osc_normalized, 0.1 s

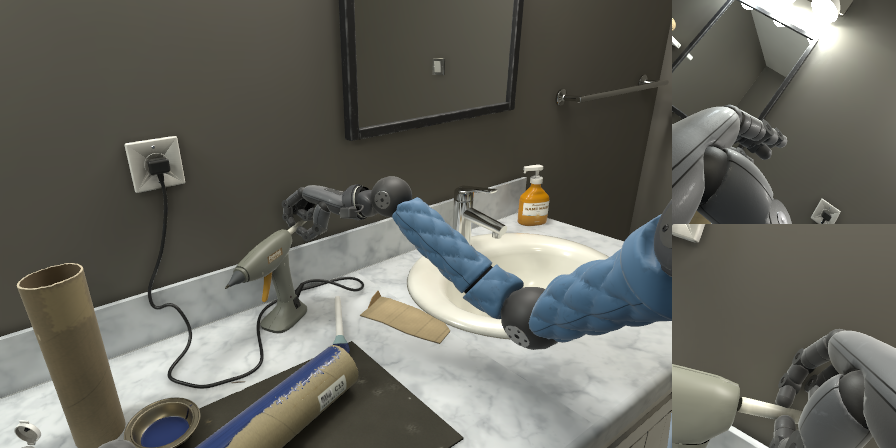R 606 -622 163, 64 -3 -77, 67 -48 57, 0, tips 17 34 108, 25 54 109, 6 44 66, -13 41 59. L 489 102 402, 8 -100 -3, -90 -6 -43, 96, tips 17 13 122, 29 -106 124, 6 -107 125, -18 -107 121. Camera 325 196 515, 21 -90 -37, -98 -21 -5

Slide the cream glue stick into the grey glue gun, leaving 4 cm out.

[0.007, 0.004, -0.002, 0.000, 0.000, 0.000, 1.00, 0.000, 0.000, 0.000, 0.000, 0.000, 0.000, 0.000, 0.000, 0.000, 0.000, 0.000, 0.000, 0.000, 0.000, 0.000, 0.000, 0.000, 0.000, -1.00, 0.000, 0.000, 0.000, 0.000, 0.000, 0.000, 0.000, 0.000, 0.000, 0.000, 0.000, 0.000]
